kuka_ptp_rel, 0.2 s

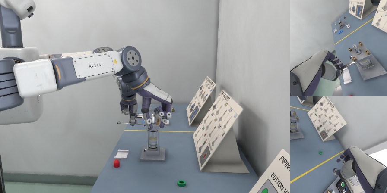R joints 129 83 -121 117 82 -61 26, 500 -371 272, 0 0 -100, 98 17 0, 12, tips 15 28 124, 16 66 126, 7 44 74, -10 40 66, -22 39 60. L joints 96 -2 -105 83 85 -113 159, 504 -3 171, 0 4 -100, -22 -97 -4, 6, tips 15 -35 125, 25 -56 126, 7 -55 126, -10 -43 56, -22 -42 51. Torso joints 711. Base. Camera 278 -1102 517, 24 95 -20, 97 -25 -1

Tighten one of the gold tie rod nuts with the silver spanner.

R: PTP_REL {A1 -0.11, A2 0.05, A3 -0.08, A4 -0.05, A5 -0.06, A6 0.17, A7 -0.07}
R: GRIP(12.0)
L: PTP_REL {A1 1.84, A2 0.39, A3 -2.22, A4 1.70, A5 0.40, A6 2.67, A7 -1.79}
L: GRIP(0.0)
SET_torso({t1 0.9})
